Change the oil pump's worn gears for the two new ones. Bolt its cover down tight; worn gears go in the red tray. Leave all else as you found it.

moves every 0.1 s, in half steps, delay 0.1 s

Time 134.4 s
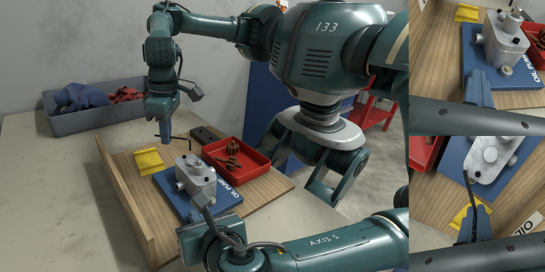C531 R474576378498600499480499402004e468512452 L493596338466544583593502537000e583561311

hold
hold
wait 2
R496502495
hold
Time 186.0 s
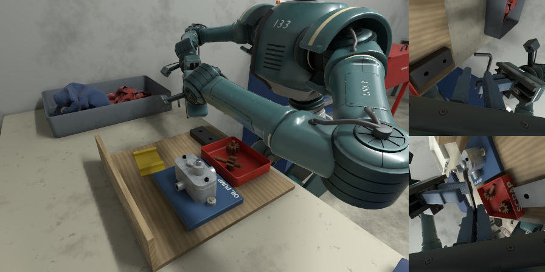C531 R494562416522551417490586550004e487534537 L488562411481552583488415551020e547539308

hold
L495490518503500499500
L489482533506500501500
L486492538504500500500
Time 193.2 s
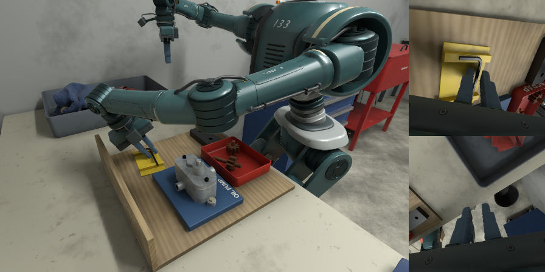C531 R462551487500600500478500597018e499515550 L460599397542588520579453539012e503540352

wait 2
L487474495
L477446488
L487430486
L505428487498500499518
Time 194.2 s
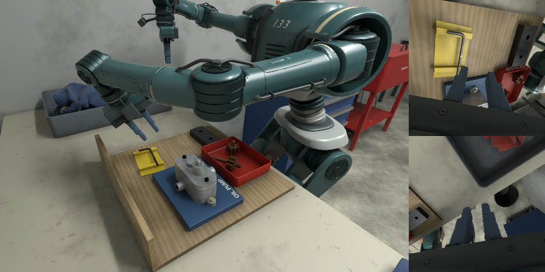C531 R462551487500600500478500597018e499515550 L463578393542588520579453539030e505530344

L567420489e537440445
L563424489
L540452494
hold
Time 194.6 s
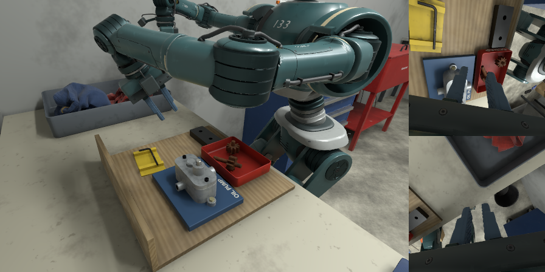C531 R462551487500600500478500597018e499516550 L477561390542589520580454539030e513518332

hold
hold
hold
hold
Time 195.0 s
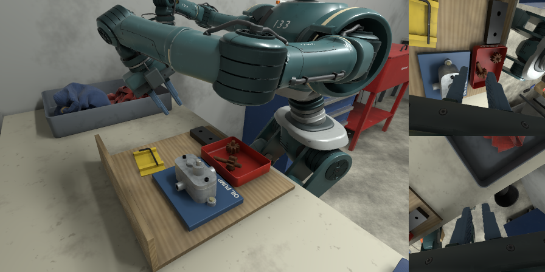C531 R462551487500600500478500597018e499516550 L479558390542588520579453539030e513517331

hold
hold
hold
hold
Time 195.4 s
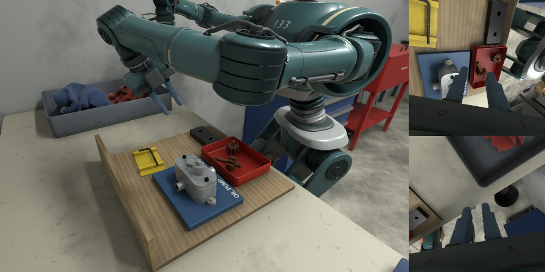C531 R462551487500600500478500597018e499516550 L479559390542588520579453539030e513517331

hold
hold
hold
hold
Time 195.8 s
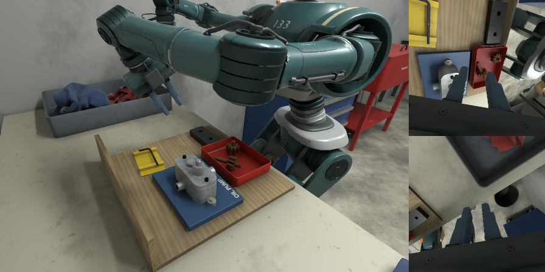C531 R462551487500600500478500597018e499516550 L479559390542588520579453539030e513517331

done
